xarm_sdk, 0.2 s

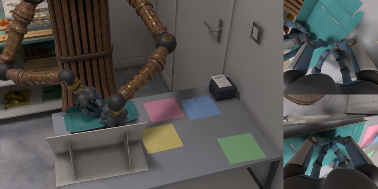R 460 -19 23, 0 48 -88, 72 61 33, 11, tips 0 -15 177, 16 0 179, 0 16 179, -15 -2 178. L 583 36 31, -50 1 -86, 2 100 0, 29, tips 0 24 178, 25 0 178, 0 -24 178, -24 0 178. Base. Camera 1927 -186 1296, -75 21 -62, 28 96 -1
right.set_servo_cartesian([460.3, -19.3, 23.3, 159.2, -19.9, 137.5])
right.set_gripper_position(50)
right.move_thumb(0.0, -14.6, 177.4)
right.move_index(16.5, 0.2, 178.8)
right.move_middle(0.1, 16.3, 179.0)
right.move_ring(-15.1, -1.7, 177.6)
left.set_servo_cartesian([582.9, 36.4, 30.9, -179.8, -30.1, 178.7])
left.set_gripper_position(125)
left.move_thumb(0.0, 24.0, 178.3)
left.move_index(24.5, 0.3, 178.5)
left.move_middle(-0.3, -24.3, 178.4)
left.move_ring(-23.8, 0.0, 178.3)
base.move(0.0, 0.0, 0.0)

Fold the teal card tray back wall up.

right.set_servo_cartesian([463.4, -20.5, 4.9, 159.5, -19.4, 137.3])
right.set_gripper_position(163)
right.move_thumb(0.0, -40.7, 187.5)
right.move_index(16.4, -0.4, 178.9)
right.move_middle(0.1, 16.0, 178.8)
right.move_ring(-61.1, -1.8, 189.7)
left.set_servo_cartesian([571.0, 39.9, 31.1, -179.9, -30.0, 178.7])
left.set_gripper_position(129)
left.move_thumb(0.0, 24.5, 178.6)
left.move_index(25.3, 0.3, 178.3)
left.move_middle(0.1, -25.1, 179.2)
left.move_ring(-23.9, 0.1, 178.4)
